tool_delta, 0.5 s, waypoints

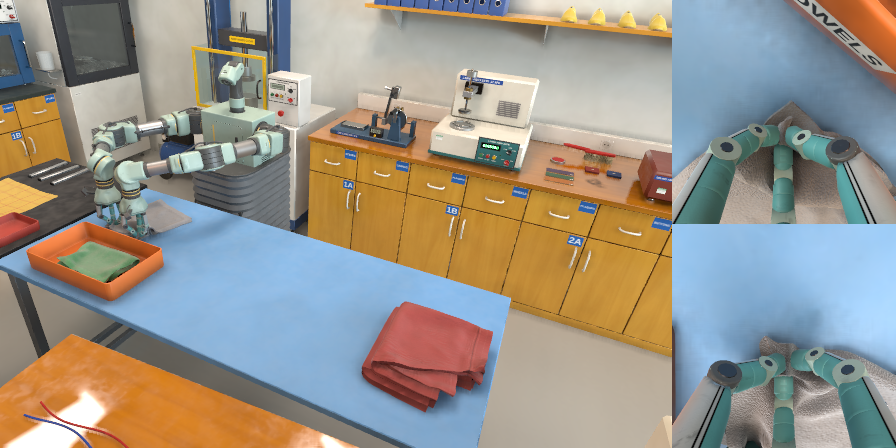R -812 920 1552, -1 100 -1, 62 1 78, 6, tips 0 -5 145, 11 8 146, -13 7 145. L -688 918 1478, -1 100 -1, -78 -1 -63, 5, tips 0 9 147, 9 -6 148, -9 -6 148. Base. Camera 940, 3 50 87, 100 -5 0

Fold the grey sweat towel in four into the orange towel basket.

R500501502500500500530t500528478i463477464m535480468 L499497496501499500495t500499497i495504495m506504495 B500501500
